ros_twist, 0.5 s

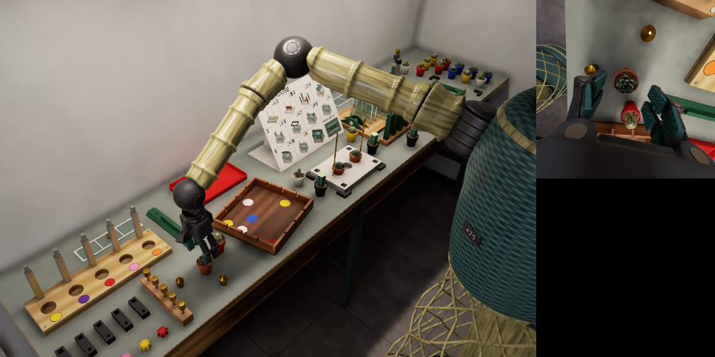R 775 -389 100, -8 -4 -100, 51 -86 0, 68. Base. Camera 837 594 1134, -21 -76 -62, -96 26 0

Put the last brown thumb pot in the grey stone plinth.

twist: {linear: {x: 0.000, y: 0.002, z: -0.092}, angular: {x: 0.00, y: 0.00, z: 0.00}}
gripper: {position: 0.068}
cmd_vel: {linear: {x: 0.000, y: 0.000}, angular: {z: 0.000}}
